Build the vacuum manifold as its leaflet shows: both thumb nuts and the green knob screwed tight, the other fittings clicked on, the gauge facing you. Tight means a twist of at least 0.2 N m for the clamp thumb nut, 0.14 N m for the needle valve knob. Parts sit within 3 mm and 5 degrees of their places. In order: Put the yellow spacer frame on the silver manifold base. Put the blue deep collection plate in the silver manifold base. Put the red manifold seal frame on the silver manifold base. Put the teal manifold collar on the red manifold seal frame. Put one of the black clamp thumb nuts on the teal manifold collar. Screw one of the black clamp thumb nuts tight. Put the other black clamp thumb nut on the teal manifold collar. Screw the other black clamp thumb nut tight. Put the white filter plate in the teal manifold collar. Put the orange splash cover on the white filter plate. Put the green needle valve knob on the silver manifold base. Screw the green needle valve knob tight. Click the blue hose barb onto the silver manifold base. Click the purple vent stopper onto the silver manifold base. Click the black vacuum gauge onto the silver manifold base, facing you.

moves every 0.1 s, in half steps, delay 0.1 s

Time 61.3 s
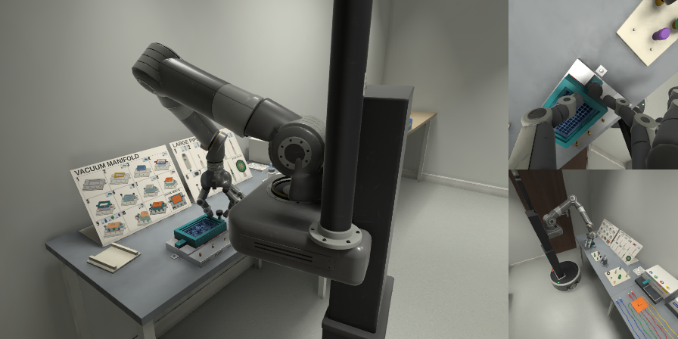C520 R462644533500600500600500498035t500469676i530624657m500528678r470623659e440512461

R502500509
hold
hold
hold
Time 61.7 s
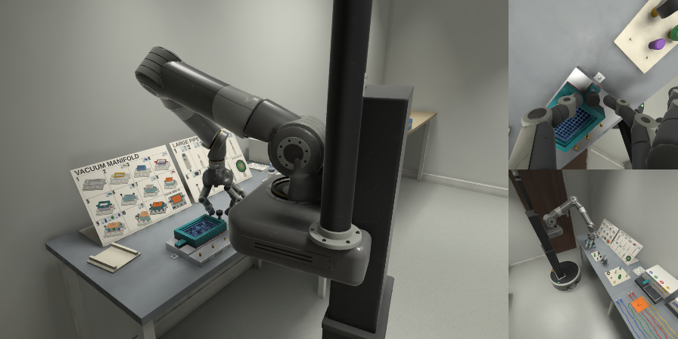C520 R463644537500600500600500499036t500469676i530624657m500529678r470623659e441513463

R505500474
R511500453
R517498465
R522500494
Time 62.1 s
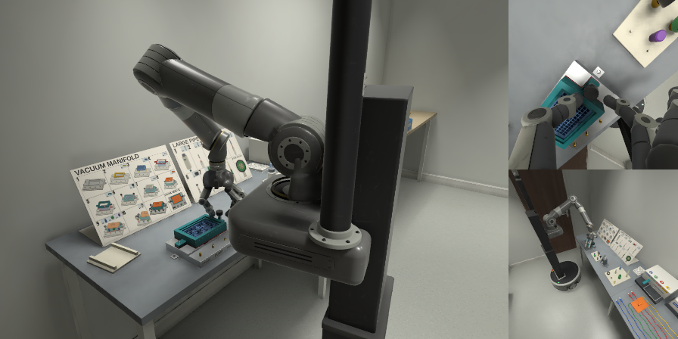C520 R464644532500600500600500499036t500469676i530624657m500529678r470623659e440511460

R515500527
R507500548
R501500559
R502500565
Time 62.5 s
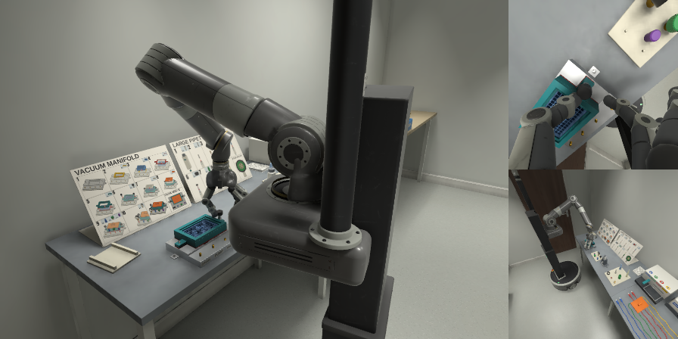C520 R466644534500600499600500499040t500465677i530624657m500529678r470623659e441511463

R478502543t500507498
R449500509
R456500473t500501499
R481500452
